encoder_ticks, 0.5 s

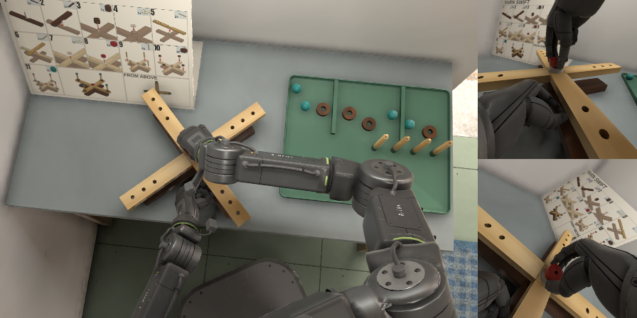R joints 30 28 -63 100 11 -63 51, 485 -52 100, 1 2 -100, 97 26 2, 25, tips 12 20 104, 20 57 106, 5 58 105, -8 34 48, -18 34 44. L joints -1 13 -47 90 -20 -28 92, 403 -52 33, 15 -68 -71, -98 -20 0, 0, tips 15 -33 104, 14 -44 104, 6 -37 61, -8 -34 55, -18 -33 49. Torso joints 856. Base. Camera 186 -37 1130, 23 -10 -97, -40 -92 0
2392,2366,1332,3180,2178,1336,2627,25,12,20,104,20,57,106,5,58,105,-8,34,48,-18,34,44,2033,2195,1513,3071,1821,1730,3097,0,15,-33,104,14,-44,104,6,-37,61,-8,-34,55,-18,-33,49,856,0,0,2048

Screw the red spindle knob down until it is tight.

2354,2310,1365,3175,2059,1220,2759,9,15,30,103,19,51,104,5,53,104,-9,35,47,-18,35,43,2034,2193,1512,3063,1820,1730,3096,0,13,-32,104,13,-46,105,6,-37,60,-8,-34,55,-18,-33,49,856,0,0,2048
